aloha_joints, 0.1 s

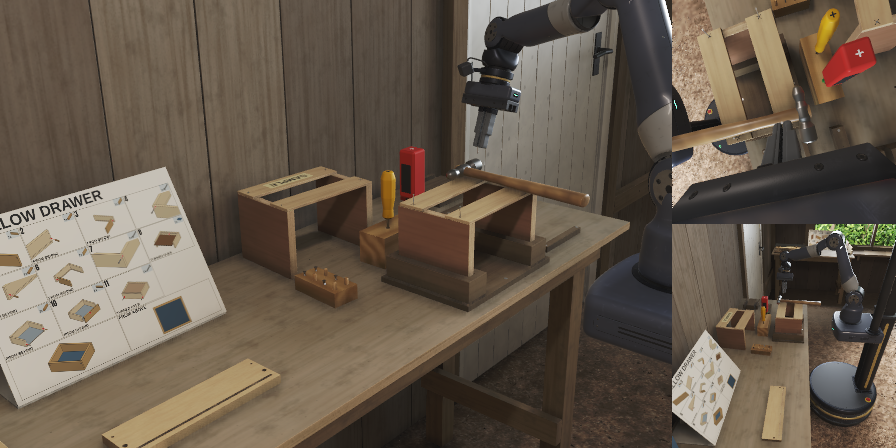R joints 17 34 74 20 79 -112, 527 -69 246, 0 35 -94, 100 -1 0, 2. Torso joints 513. Base. Camera -401 1343 714, 65 -67 -36, -73 -68 -3
[0.305, 0.589, 1.293, 0.347, 1.378, -1.951, 0.02, 0.513, 0.000, 0.000, 0.000]

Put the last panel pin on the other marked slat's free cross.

[0.355, 0.646, 1.280, 0.392, 1.372, -2.009, 0.00, 0.513, 0.000, 0.000, 0.000]
